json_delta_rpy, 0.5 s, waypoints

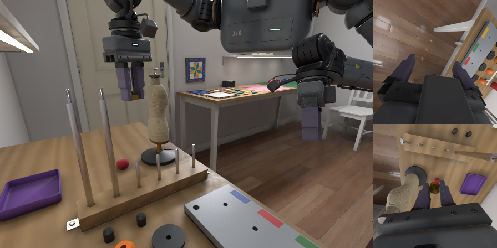R 557 -143 226, 0 0 -100, 100 -3 0, 25. L 329 223 122, 31 18 -93, 95 -10 30, 94. Base. Camera 860 217 297, -78 -54 -31, -56 83 -2

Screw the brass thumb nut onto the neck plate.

{"right": {"position": {"x": -42.6, "y": -38.8, "z": 72.9}, "rotation": {"roll": 0.1, "pitch": 0.2, "yaw": 19.2}, "grip": 0.21}, "left": {"position": {"x": 0.2, "y": 0.2, "z": 0.1}}}
